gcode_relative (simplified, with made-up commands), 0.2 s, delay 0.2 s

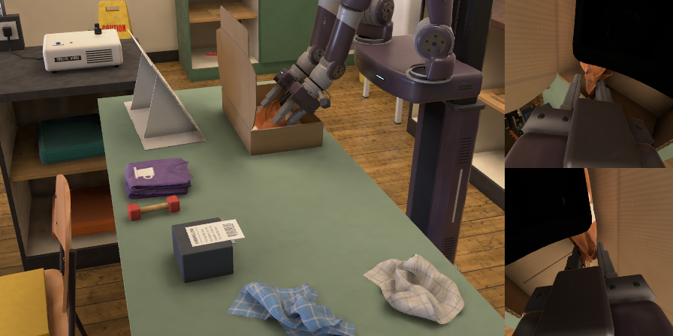R 462 -60 82, 70 0 -71, 71 0 70, 30. L 461 65 80, 69 1 -72, -72 0 -69, 30. Base. Camera 984 1673 815, -23 -86 -47, -96 26 -1

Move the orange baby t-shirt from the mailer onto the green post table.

T1 G91 G1 X-16.2 Y0.0 Z5.2 A0.2 B0.3 C0.0 S35.4
T2 G91 G1 X-16.7 Y0.2 Z5.4 A-0.2 B0.1 C0.0 S35.8
